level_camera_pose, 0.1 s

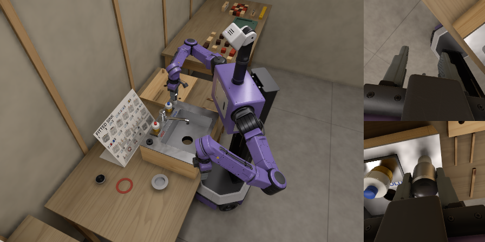R -49 1079 1152, 0 100 0, 40 0 92, 39. L 94 996 547, 0 100 0, -20 0 98, 51. Base. Camera 1323, 0 76 65, 100 0 0
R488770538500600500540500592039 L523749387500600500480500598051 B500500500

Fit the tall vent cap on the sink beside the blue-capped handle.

R488774538500600500540500592029 L524749387
